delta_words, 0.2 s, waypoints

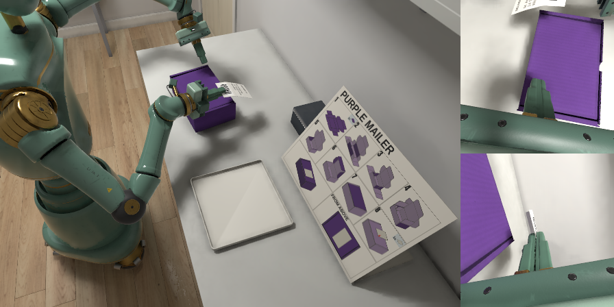R -28 685 794, 79 15 60, 15 -99 6, 0. L -94 692 973, 37 78 -50, -89 14 -44, 0. Base. Camera 828, 0 79 62, 100 0 0

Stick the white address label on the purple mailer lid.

R left 47 down 1 away 17 ccw 1 close 1 L right 0 B500500500
